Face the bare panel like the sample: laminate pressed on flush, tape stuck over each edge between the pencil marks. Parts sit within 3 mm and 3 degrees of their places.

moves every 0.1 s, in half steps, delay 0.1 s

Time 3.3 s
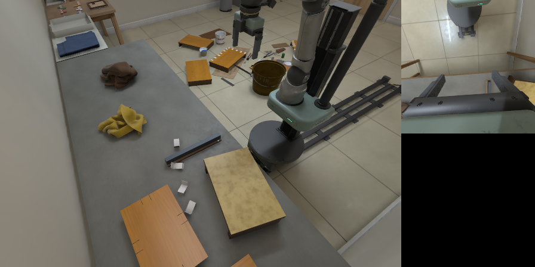C550 R539600437500600500551500414110e613570481

hold
B505500500
B518500500
B534500500
B545500500
B547500499
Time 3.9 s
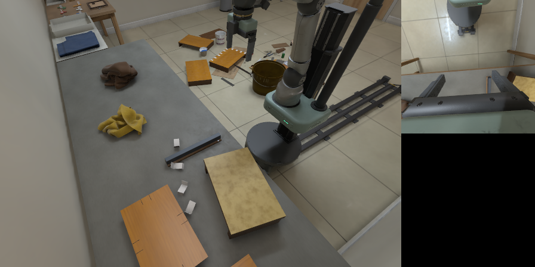C550 R531600432500600500551500414110e607570477

B542500499
B530500500
B513500500
hold
hold
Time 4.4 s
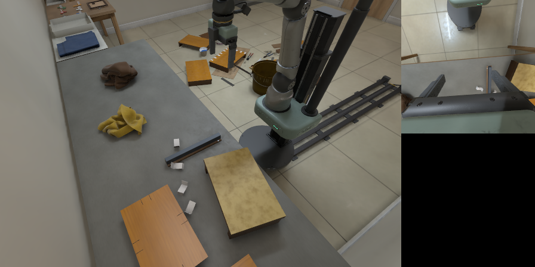C550 R516600424500600500550500414110e590570468

hold
hold
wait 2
R500498500
R500488500e500488500
R500474500e500472500
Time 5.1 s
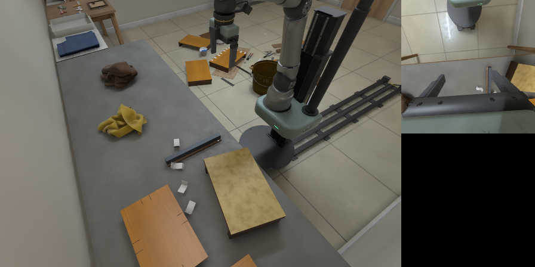C550 R517599424500600500550500414110e591570468

R500462500e500462500
R500452500e499460499
R500450500e497460497
R500456500e499460499
R500462500e500460500
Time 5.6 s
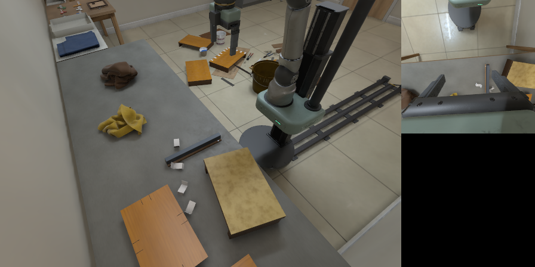C550 R517587424500600500550500414110e590560468

R500462500e500460500
R500460500e500460500
R500460500e500460500
R500462500e500460500
R500462500e500460500
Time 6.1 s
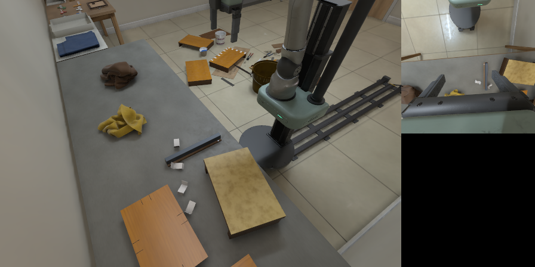C550 R517576424500600500550500414110e590549468

R500460500e500460500
R500466500e501460501
R500476500e504462504
Re503478503
R500498500
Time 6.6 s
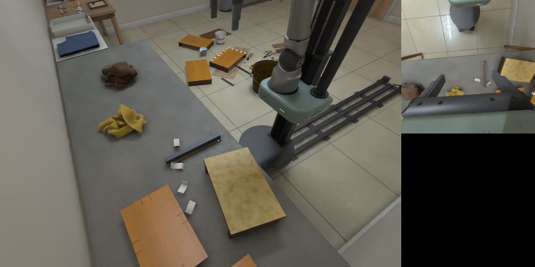C550 R517567424500600500550500414110e590538468

hold
hold
hold
R488512484
R476528464497500500500
R460546442490502499500
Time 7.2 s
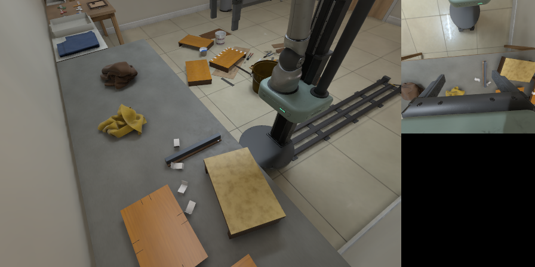C550 R517568424500600500550500414110e590538467

R450554430483506498500
R445562423474508496500
R445564420469508496460
R445562423464510497460
R444564422463510496460
